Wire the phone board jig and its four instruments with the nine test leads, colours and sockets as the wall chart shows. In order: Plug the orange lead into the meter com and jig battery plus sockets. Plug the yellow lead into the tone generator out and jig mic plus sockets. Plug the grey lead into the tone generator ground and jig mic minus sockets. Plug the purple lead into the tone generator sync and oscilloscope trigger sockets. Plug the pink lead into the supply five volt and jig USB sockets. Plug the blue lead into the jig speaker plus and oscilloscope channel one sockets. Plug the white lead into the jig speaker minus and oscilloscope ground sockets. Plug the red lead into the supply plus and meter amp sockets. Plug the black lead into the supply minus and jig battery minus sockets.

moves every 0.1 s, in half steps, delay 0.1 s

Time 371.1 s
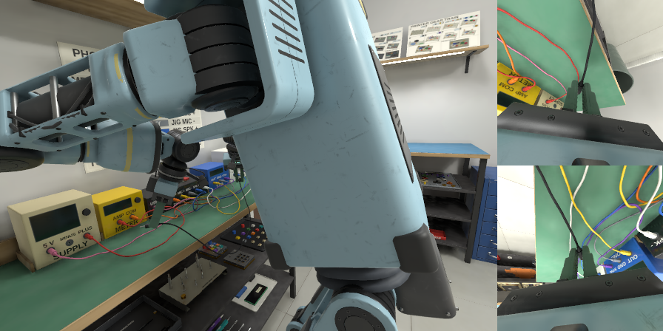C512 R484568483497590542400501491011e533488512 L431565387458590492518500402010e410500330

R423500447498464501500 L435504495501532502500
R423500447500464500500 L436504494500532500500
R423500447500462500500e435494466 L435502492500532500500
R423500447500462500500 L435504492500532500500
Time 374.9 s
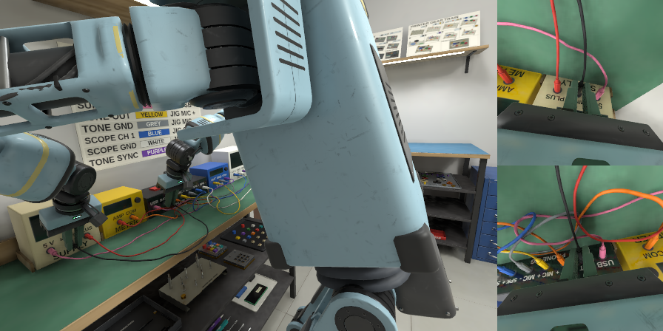C512 R424576450464591522446500416011e495494484 L381575386463590524446500416010e413493304

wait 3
L495502503
R492500505 L493502504
R488500508 L489500505
R485500510 L484500508
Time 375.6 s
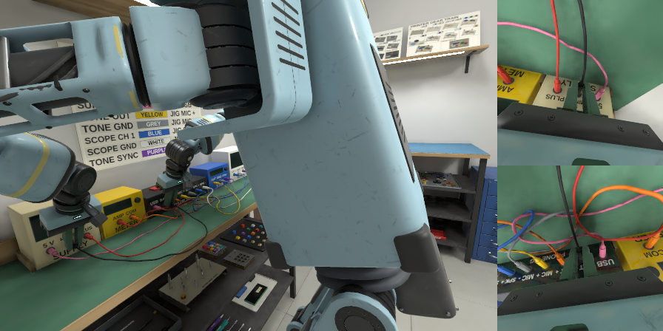C512 R424576450465591522446500416011e495494484 L381575387463590524446500416010e412493305

R483500511 L480500510
R480502513 L480500513
R476502515 L475500514
R476502515 L474500515
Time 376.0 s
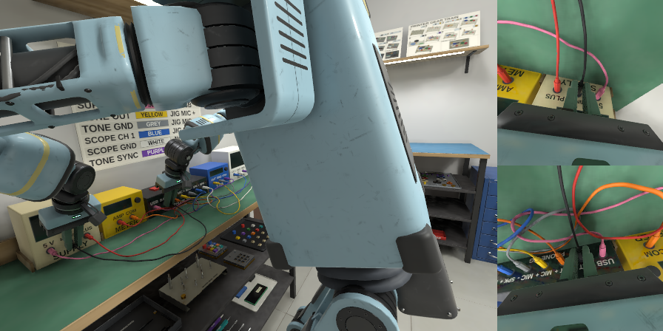C512 R422576451465591522446500416011e495494483 L380575387465591523446500416011e412493306

L474500515
hold
hold
hold
R482500512503500505500
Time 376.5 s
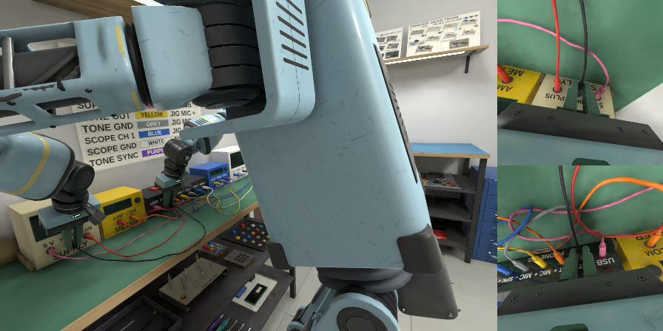C512 R422576451465591522446500416011e495495483 L380575387465591523446500416010e412493306

R483500511504500507500 L479500511505500508500
R485500510505500508500 L484500508507500510500
R488500510 L485500507
R486500511500500500500 L489500505499500498500
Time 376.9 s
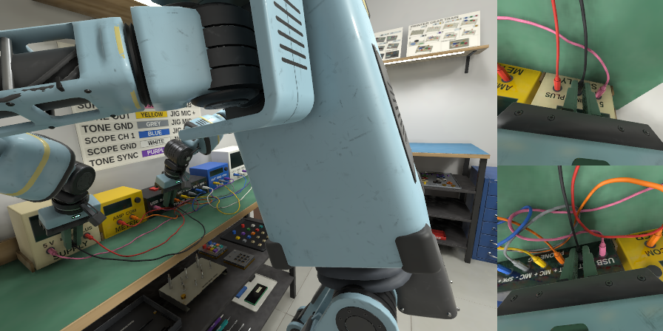C512 R422576451464590523446500416011e495494483 L379575388462589524446500416011e412494306

R484498513497500495500 L487498506496500493500
R481500515501500502500 L485500507498498501500
R479500516508500512500 L485502510505500511500e498500501
R478500517505500508500e497494499 L482502509504500507500
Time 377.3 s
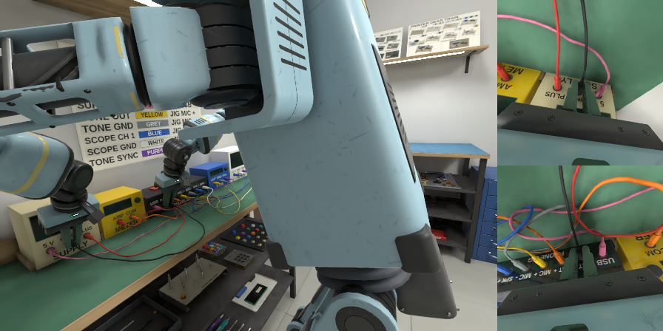C512 R422576451466591522447500415011e495495483 L379575388463590523446499416010e412493307

R476498518500500500500 L480500510500500496500
R474498519 L479500511
R474500519502500506500 L479500511502500503500
R473500520504500509500 L477500512504500507500
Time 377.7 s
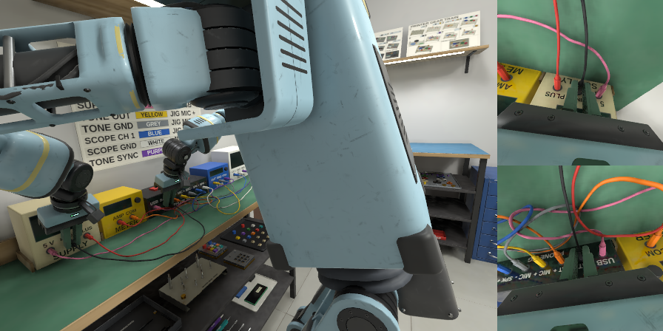C512 R422576451467592521447500415011e494494483 L379575388466591522446500416010e411492308

hold
hold
R486498511 L487500506
R496498505504502507512 L494500502503500505513
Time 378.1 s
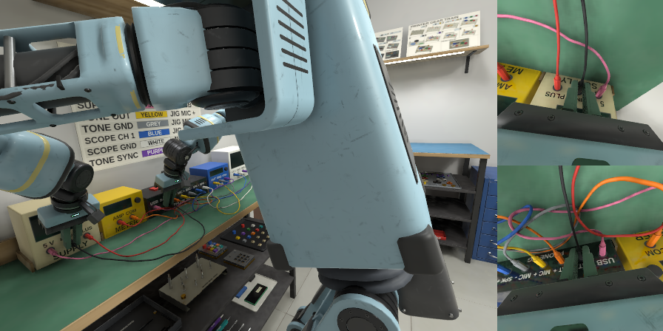C512 R422576451466592521447499415011e494494483 L379575388465591523446500416010e412492307

R498498504 L496500500
R498500504502500503500
hold
R503494498 L502494499
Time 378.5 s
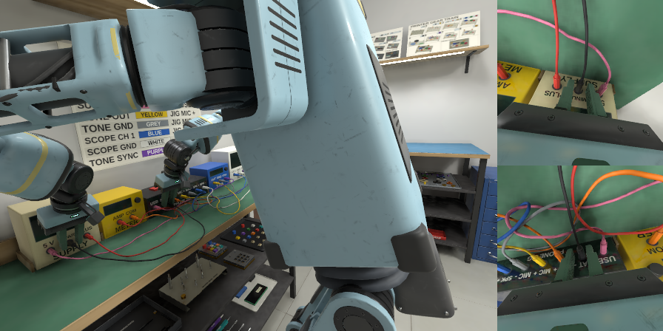C512 R422577452464591522446500416023e494493484 L378575388463590524446500416023e412493306

R507474496 L505476497
R512454492500500500506 L511454491500500500506
R526438493 L520438480
R541432493500500500513 L524432468500500500512e515466452
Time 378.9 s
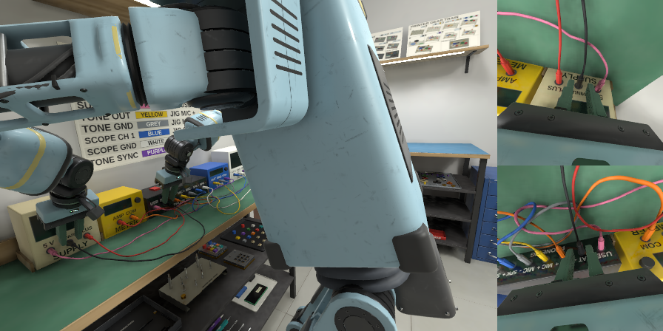C512 R424569450464590522446499416029e496488486 L380568386463590524446500416030e413489301

R552430495 L526430455e521464441
R558436498500500500505 L526434448500500500506
R552450500 L523448454
R535462499 L515464469
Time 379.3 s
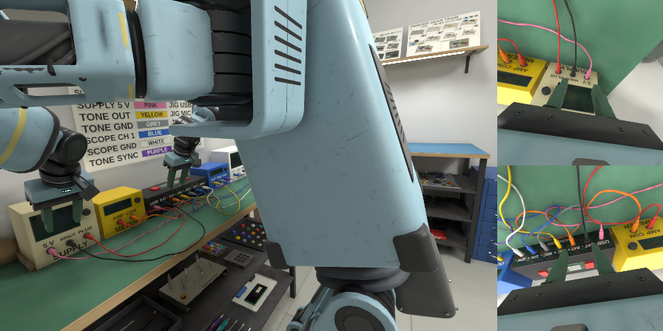C512 R436555450463590522447499415045e503478493 L386553376463590524446500416045e418483288

R517480501 L506482484
R506494501
hold
hold
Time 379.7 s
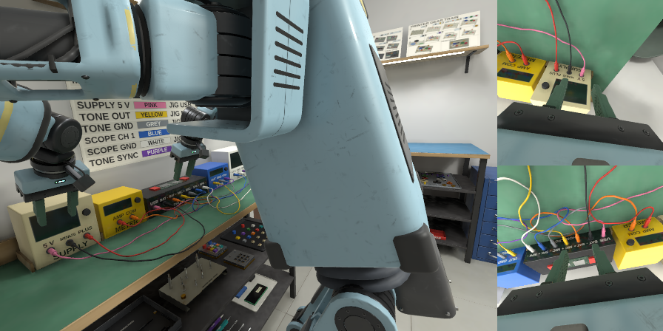C512 R439551449463590522447499415045e504477494 L388550373463590524446500416045e420483286

hold
hold
hold
hold
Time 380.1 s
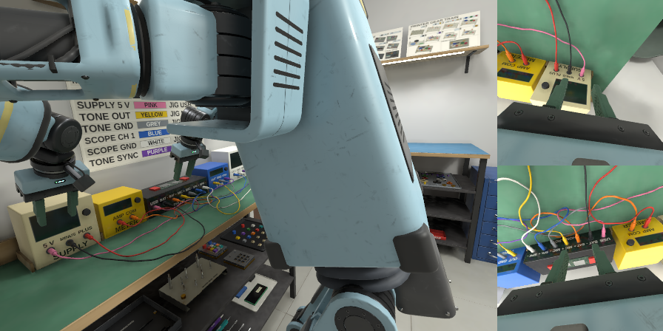C512 R439551449463590523447499415045e504477494 L387550373463590524446500416045e420483286

hold
hold
hold
hold
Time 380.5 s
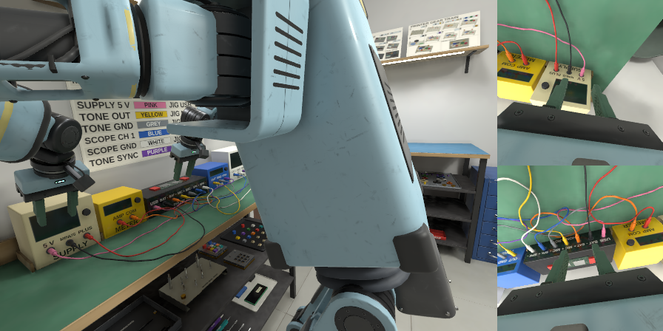C512 R439551449463590522447499415045e504477494 L387550373463590524446500416045e420483286

done
